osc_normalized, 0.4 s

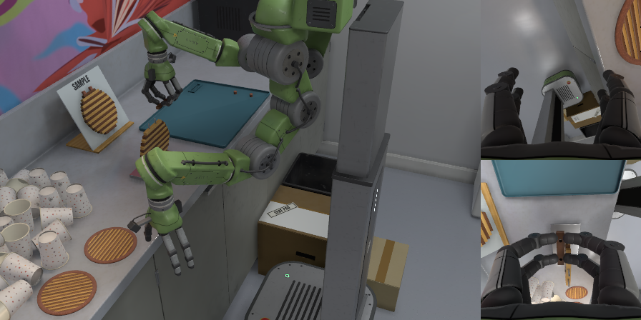R 517 61 183, 0 -1 -100, -100 0 0, 6, tips 19 -12 130, 18 11 130, -18 11 131, -18 -12 131. L 251 518 43, 0 0 -100, 87 -50 0, 126, tips 18 74 147, 18 -74 147, -18 -74 147, -18 74 147. Base. Camera -308 1288 940, 34 -75 -56, -92 -40 -3

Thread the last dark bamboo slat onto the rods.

[-0.010, 0.173, 0.026, 0.000, 0.000, 0.000, 1.00, 0.000, 0.000, 0.000, 0.000, 0.000, 0.000, 0.000, 0.000, 0.000, 0.000, 0.000, 0.000, 0.000, 0.000, 0.000, 0.000, 0.000, 0.000, -1.00, 0.000, 0.000, 0.000, 0.000, 0.000, 0.000, 0.000, 0.000, 0.000, 0.000, 0.000, 0.000, 0.000, 0.000, 0.000]
